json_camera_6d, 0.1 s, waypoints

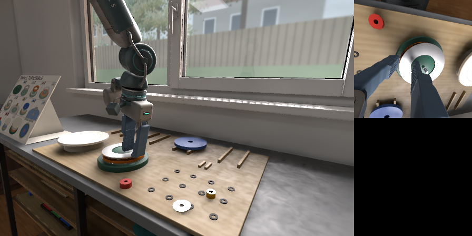R -139 85 534, -16 93 32, -70 -34 62, 34. Camera 251, 3 -98 -19
{"arm": {"position": [-0.139, 0.085, 0.534], "rotation": [-0.692, 0.126, -0.711, -0.703, -0.341, 0.624], "gripper": 0.034}}

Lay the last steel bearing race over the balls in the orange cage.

{"arm": {"position": [-0.122, 0.078, 0.522], "rotation": [-0.765, 0.107, -0.635, -0.627, -0.345, 0.698], "gripper": 0.027}}
